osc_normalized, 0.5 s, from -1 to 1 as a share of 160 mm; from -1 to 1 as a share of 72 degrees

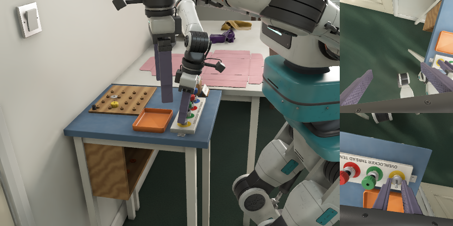R 405 -77 41, 19 -6 -98, 31 95 0, 26. L 481 166 258, 0 0 -100, 0 -100 0, 128. Base. Camera 544 917 561, -9 -89 -45, -99 12 -4

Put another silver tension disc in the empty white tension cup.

[0.000, -0.001, -0.004, 0.000, 0.000, 0.000, 0.36, 0.000, 0.000, 0.000, 0.000, 0.000, 0.000, -1.00, 0.000, 0.000, 0.000]
